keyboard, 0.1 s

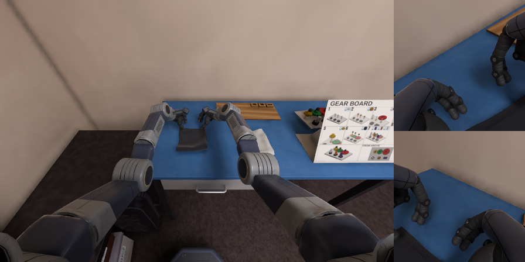R 27 594 631, -42 91 -1, -20 -9 98, 31, tips 15 24 124, 23 70 126, 6 70 125, -10 40 66, -21 39 60. L -78 601 631, 25 97 2, -12 5 -99, 32, tips 15 -23 124, 24 -70 125, 6 -70 125, -10 -40 66, -21 -39 60. Base. Head 0 46. Camera 1478, 0 72 69, 100 0 0

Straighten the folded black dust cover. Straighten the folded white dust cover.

R> d3 r5 s1 L> r1 s1
